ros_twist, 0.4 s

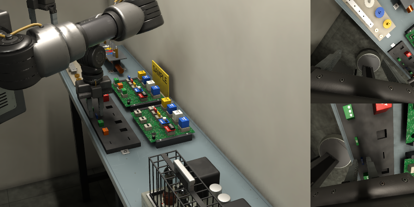R 444 -101 885, 0 0 -100, 86 -52 0, 23. L 565 266 1086, 0 0 -100, 0 -100 0, 110. Base. Camera -451 -1056 1619, 69 54 -48, 61 -79 -2

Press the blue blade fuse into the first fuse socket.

right_twist: {linear: {x: 0.001, y: 0.000, z: -0.006}, angular: {x: 0.00, y: 0.00, z: 0.00}}
right_gripper: {position: 0.000}
left_twist: {linear: {x: 0.000, y: 0.000, z: 0.000}, angular: {x: 0.00, y: 0.00, z: 0.00}}
left_gripper: {position: 0.110}
cmd_vel: {linear: {x: 0.000, y: 0.000}, angular: {z: 0.000}}
